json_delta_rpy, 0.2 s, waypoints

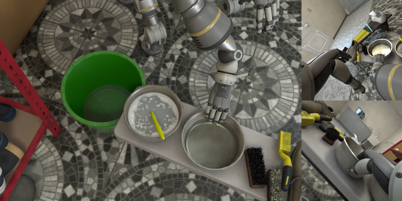R 661 -152 29, 26 -23 -94, 76 -55 35, 0, tips 13 40 104, 18 49 106, 3 49 106, -11 51 102, -23 58 91. L 542 -51 335, 0 0 -100, -100 0 0, 81, tips 13 10 103, 18 -89 104, 3 -89 105, -11 -90 102, -24 -88 86. Camera 971 -497 1052, -40 16 -90, 40 92 -1

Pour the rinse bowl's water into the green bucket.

{"right": {"position": {"x": 0.0, "y": -1.4, "z": 0.3}, "rotation": {"roll": -0.1, "pitch": -0.1, "yaw": -0.6}, "thumb": {"thumb_x": 6.6, "thumb_y": 40.8, "thumb_z": -29.5}, "index": {"index_x": -2.4, "index_y": -25.7, "index_z": -13.2}, "middle": {"middle_x": 1.4, "middle_y": -13.3, "middle_z": -6.2}, "ring": {"ring_x": 0.4, "ring_y": -4.0, "ring_z": -1.6}, "little": {"little_x": -0.3, "little_y": 0.1, "little_z": -0.1}}, "left": {"position": {"x": 0.0, "y": 0.0, "z": -0.1}}}
